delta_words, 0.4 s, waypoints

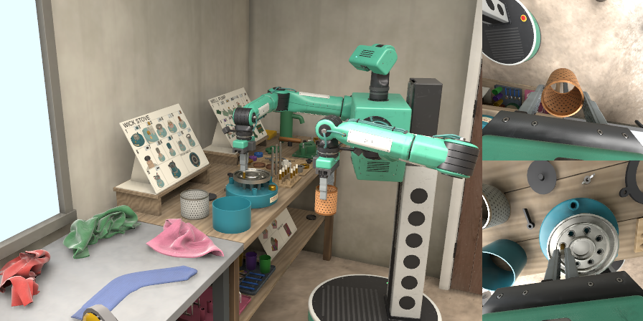R 12 638 1940, 0 100 -1, 45 1 89, 9. L 272 577 1509, 1 100 0, -42 0 -91, 68. Base. Camera 1570, 0 30 95, 100 0 0

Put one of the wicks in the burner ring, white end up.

R right 1 down 28 close 8 L right 0 close 10 B500500500
